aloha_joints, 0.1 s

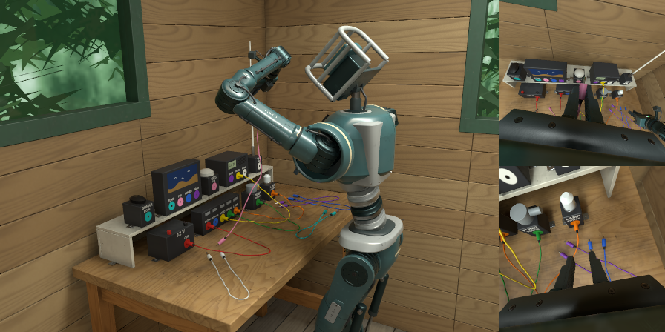R joints 60 87 -75 119 62 -53 41, 444 -397 981, 50 0 -86, 0 -100 0, 27. L joints 125 23 -73 105 82 -97 73, 436 21 1376, 74 -13 -67, -17 -99 0, 12. Torso joints 466. Base. Camera -493 1423 1559, 53 -80 -26, -84 -55 -3
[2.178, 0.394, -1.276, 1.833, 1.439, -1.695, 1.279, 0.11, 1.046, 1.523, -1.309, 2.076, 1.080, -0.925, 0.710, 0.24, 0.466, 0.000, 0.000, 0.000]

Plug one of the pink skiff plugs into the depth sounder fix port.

[2.246, 0.391, -1.163, 1.735, 1.509, -1.652, 1.072, 0.00, 1.047, 1.523, -1.308, 2.076, 1.082, -0.926, 0.709, 0.24, 0.465, 0.000, 0.000, 0.000]
